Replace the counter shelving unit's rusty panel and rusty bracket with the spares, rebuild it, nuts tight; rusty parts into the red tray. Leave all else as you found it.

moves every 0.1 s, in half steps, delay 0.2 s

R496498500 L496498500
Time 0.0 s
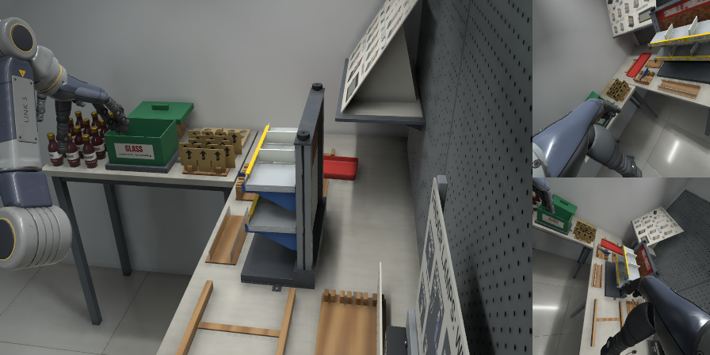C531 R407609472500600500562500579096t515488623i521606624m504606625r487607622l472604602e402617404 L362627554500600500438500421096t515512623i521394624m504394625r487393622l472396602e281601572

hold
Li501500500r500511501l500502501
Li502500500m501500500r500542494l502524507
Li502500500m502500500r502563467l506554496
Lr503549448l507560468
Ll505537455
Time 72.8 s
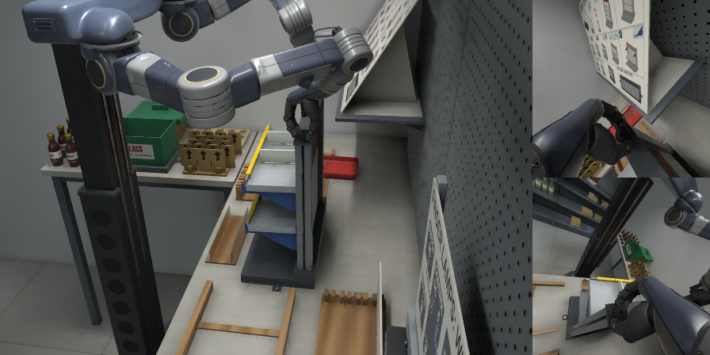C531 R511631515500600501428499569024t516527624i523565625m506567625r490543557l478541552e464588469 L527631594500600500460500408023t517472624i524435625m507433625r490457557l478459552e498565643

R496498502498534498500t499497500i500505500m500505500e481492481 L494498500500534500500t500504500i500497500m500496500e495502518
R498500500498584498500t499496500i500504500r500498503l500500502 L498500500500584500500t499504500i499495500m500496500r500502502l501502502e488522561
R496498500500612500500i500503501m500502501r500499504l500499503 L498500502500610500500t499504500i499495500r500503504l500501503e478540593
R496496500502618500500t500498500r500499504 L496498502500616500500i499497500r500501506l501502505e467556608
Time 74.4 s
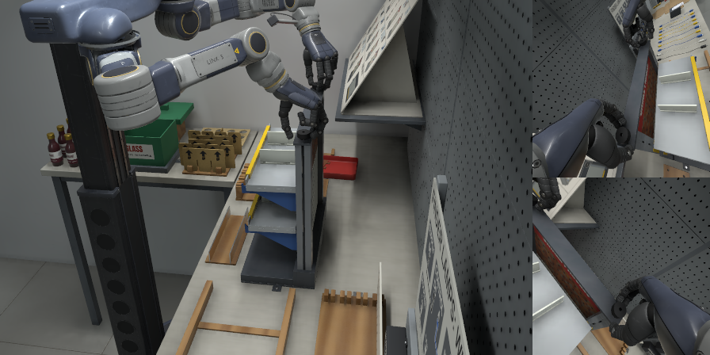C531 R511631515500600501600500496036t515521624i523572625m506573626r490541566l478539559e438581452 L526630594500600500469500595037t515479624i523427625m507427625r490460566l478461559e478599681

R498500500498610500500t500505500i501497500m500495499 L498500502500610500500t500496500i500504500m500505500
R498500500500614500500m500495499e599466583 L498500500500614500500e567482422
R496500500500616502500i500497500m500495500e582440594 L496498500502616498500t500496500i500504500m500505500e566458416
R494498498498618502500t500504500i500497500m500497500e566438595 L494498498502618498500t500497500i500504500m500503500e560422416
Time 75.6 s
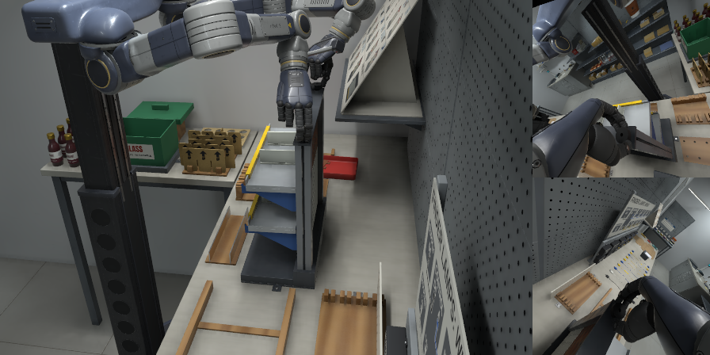C531 R511631516500600500503500400021t515530624i523567625m506564624r490541562l479540556e467563481 L526631594500600499593501537020t516471623i523437624m506436624r490460562l479461556e499586653

R494498498500388500500t500515495i499492498m500493497r500500497l500500498e445542418 L494500502502388500500t501484495i500505498m500508497l500500498
R496498500500386500500t499513496i499494498m500495498l500501498e430562407 L496500500500384500500t501489497i500502499m500506498r500499497l500499498
R498498500500386500500t499510497i499495499m500496499r500501497l500501498e416572412 L498500502500382500500t501493498i500500501m500505498l500499498e432494584
R498498502500390498500t499508498i500496499m500497499l500501498 L498500502500386500500t501495499i500499500m500504499
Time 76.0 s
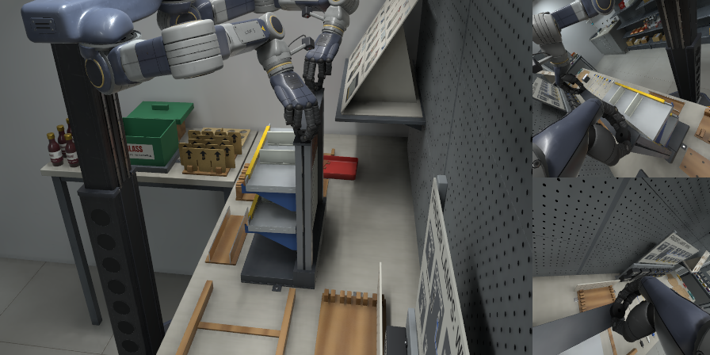C531 R511631515499600500573500431021t516530624i523567625m506564625r490540559l479540553e456572464 L526631594500600501541499591021t515472624i524437624m506435625r490460559l479460553e488584672

R496498502500402498500t498507498l500501498 L496500502498400498500m500505499r500499499l500499499
R496498502502414500500t498506498r500501499e426536461 L496500502498414498500t501491498i499502499m500506498e458468529
R496498502502420500500 L496500504500420500500t502487496i499504499m500508497r500499499l500499499e473482518
R496500504502422500500t499506499i499494499r499501499 L496500504500420500500t502483496i499506499m500510497r500499499e487496509
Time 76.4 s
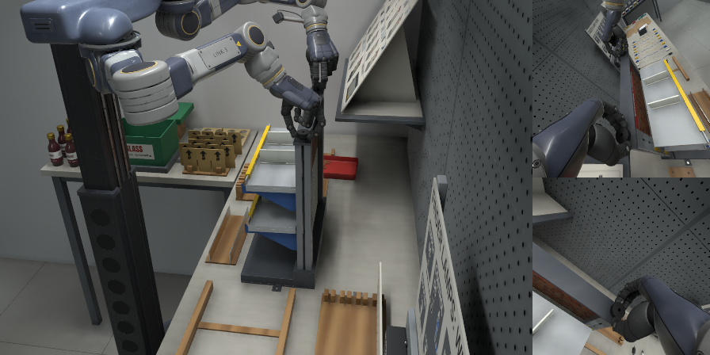C531 R511631515500600499600500499022t515530624i524568625m506565625r490542557l478542551e437582452 L526631594500600500467500594022t515472624i523435624m506434625r490459557l478459551e475578683

R496500504502424500500t500508498i499493498m500494498r499501499 L496500502500420498500t502483495i499507498m499511496r499499499e502502500
R494498504502422502500t500509498 L496500502500420498500r499498499e521512485
R494500504502416502500 L496500502500418498500t502486496i499506499m500509497e540536475
R494500504502412502500t500507498 L496500504500412500500t502488496i500505499e553524459
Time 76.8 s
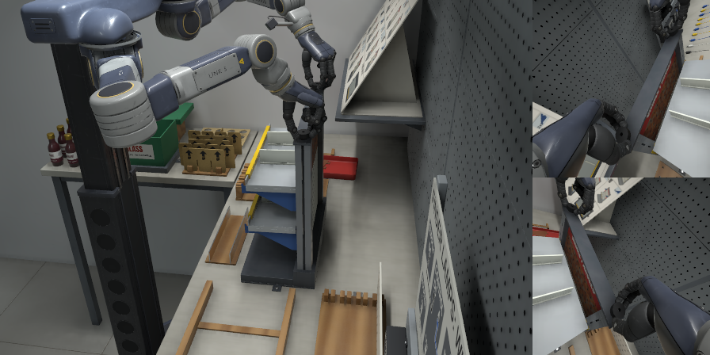C531 R511631515501600499584500555021t514530624i524568625m506565625r490543556l478542551e432590449 L526631594500600500420500560020t515471624i523436624m506434625r490458556l478458551e475578683

R494500504500406502500 L496500504500404500500t501489497i500504499
R492500503500398502500i499494499e574518533 L496500502502396498500t500490497m500507498
R490500503500390504500e585504544 L494500502502390498500t500492498i499503499e573470397
R490500503500386504500t502508498e595494554 L494500502502386500500e561454390
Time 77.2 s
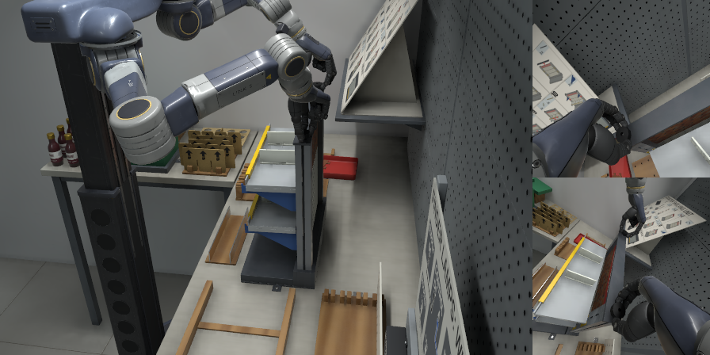C531 R512631515501600499528500596021t513530624i524567625m506565625r490543556l478542551e441597453 L526631594500600499400500493021t516471624i524436625m507434625r490457556l478458551e488578671

R490500503500384504500e596484565 L494500502502384500500m499508498e544434385
R490500503500382502500e590452570 L492500501502382500500t500490497i499504499e529442392
R490500503500408502500t501504499i500498499m500498499e566436559 L492498501502406498500t500495499i500502500m500504499e517466421
R490498501498452504500t500501500i500501500m500501500e534454534 L492498501502450498500t499500500i501500500m501500500e509488458
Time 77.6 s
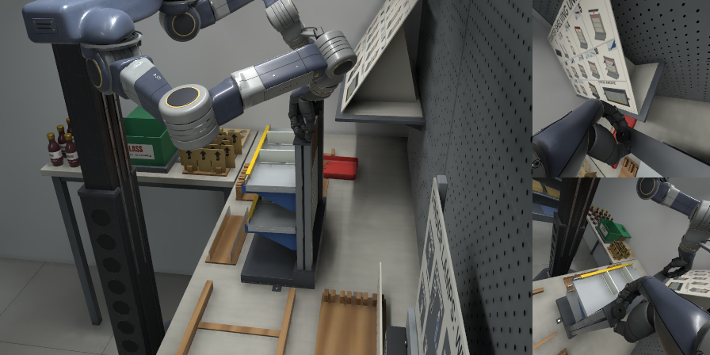C531 R512631515501600501444500583021t513529624i523566625m506564625r490543556l478542551e460592465 L527631594500600500441499419021t517471624i524436624m506435625r490457556l478458551e497567648

R490498499498480502500t500499500i500502500m500503500e517476519 L492500501500480500500t500501500i500499500m501498500e503494484
R490498501500488502500t500499500i500504501m500504501e511484513 L492500501500490500500t500502500i500497500m500497500e501494490
R492500501500520502500t501498499i500505500m500504500e492492493 L494498502500520500500t499504500i499496500m500496500e497498510
R496500502498572500500t502496500i500504500m500505500r500499502l500499501e457500459 L496500500500570500500t499505500i499496500m500496500r500501502l500501501e491516549
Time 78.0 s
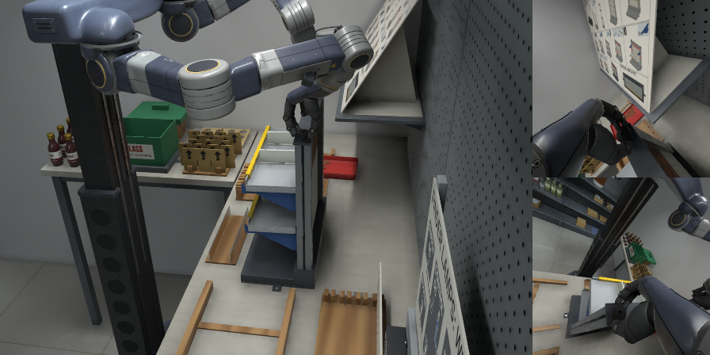C531 R511631515501600501426500567027t511525624i523568625m506567625r490543556l478542551e464585469 L526631594500600500462500407026t517473624i525433625m507432625r490457556l478458551e498564642

R496500500498606500500t503496500m500504500r501497503l501497503 L496500500498604500500t499504500i499495500r501504504l501502505e482538585
R496496502502616500500t503496500r500498506l500499504e412512434 L496498502498614500500t499503500i500497500m499498500r500501505l500501504e469550606
R496494502502618500500t502498500r500499504l500499503 L498496504500616498500r500501503l501502504e455558611
R498496504502616500500r500500503l500501504 L500498502500614498500r500499504l501501504
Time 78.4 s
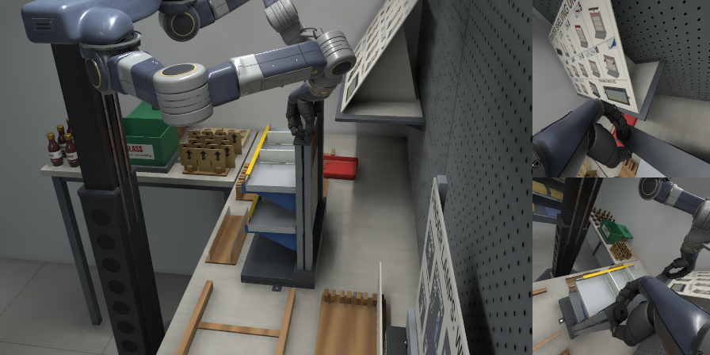C531 R511631515500600499484501599036t514521624i523572625m506572625r490540559l478540554e450586458 L526631594499600500413499452035t516478624i524427625m507428625r490460560l478460554e494570658

R500498504502608498500t500500501r500500502l501499504e422456471 L500498502498606498500l501500504
R500498502502596498500m501501500r500500502l501499504e439458482 L500498502498592498500r500499503
R498498502502586500500r500500502e463484489 L500498502498584500500r500500502
R498500502502580500500r500500502e480502493 L500500500498580500500l500500501
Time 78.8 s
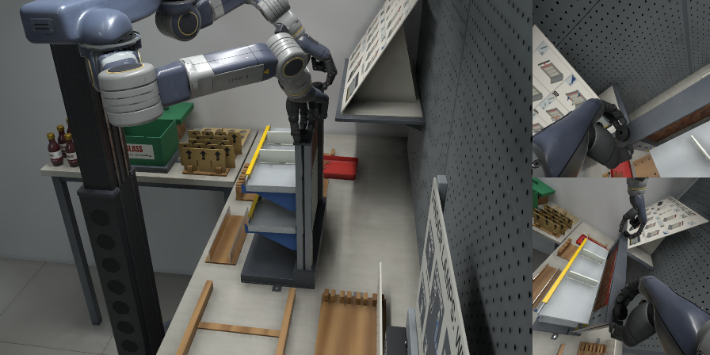C531 R511631515500600499559501580037t515520624i523572625m506572625r490540563l479539558e433578450 L526631594500600501404500529036t516479624i524427625m506427625r490459564l479461559e481580678

R498500500502578498500r500500502e498498502 L500500500498578500500r500501501
R498498500500578498500e512506503 L500500500500578500500r500501501
R498498502500582500500e540534509 L500498500500582500500
R500498502500588500500e561536518 L498498500498588500500e526588472
